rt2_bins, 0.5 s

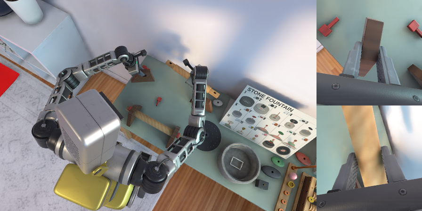R 617 -233 162, 34 12 -93, 92 -27 30, 37. L 556 49 150, 21 -36 -91, -87 -50 -1, 24. Base. Camera 47 -218 1141, 33 10 -94, 36 -93 3

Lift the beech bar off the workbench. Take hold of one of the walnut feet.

0 80 180 118 128 128 124 255 148 131 135 115 116 228 255 128 128 128
